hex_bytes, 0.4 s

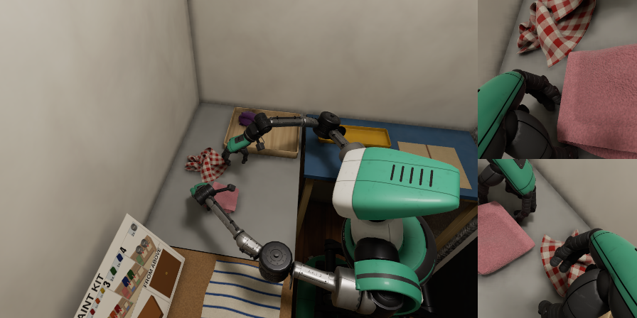R -15 941 861, 0 100 0, -100 0 -5, 45, tips 15 17 124, 23 77 125, 6 77 125, -10 40 66, -22 39 60. L -139 1043 729, 0 100 1, 31 1 -95, 54, tips 15 -12 125, 24 -82 125, 6 -81 126, -10 -40 66, -21 -39 59. Base. Camera 1861, 0 73 68, 100 0 0

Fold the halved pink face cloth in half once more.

8008008008008008008848008008008008008008008008008008008008008008007FB7F183380080080083F7FE7A27F38018167FB8018277F48008017F1800800800800800800
